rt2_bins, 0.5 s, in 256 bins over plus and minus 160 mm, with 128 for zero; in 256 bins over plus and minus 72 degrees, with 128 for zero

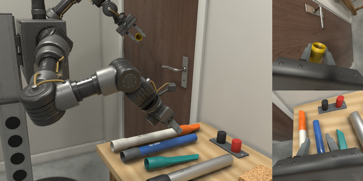R 374 -640 82, 68 4 -73, 5 -100 -1, 50. L 519 -113 331, 64 -36 -68, -59 33 -74, 35. Camera -120 -1329 463, 43 85 -29, 89 -45 1

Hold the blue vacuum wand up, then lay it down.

0 127 130 98 127 128 128 149 128 128 128 128 128 128 255
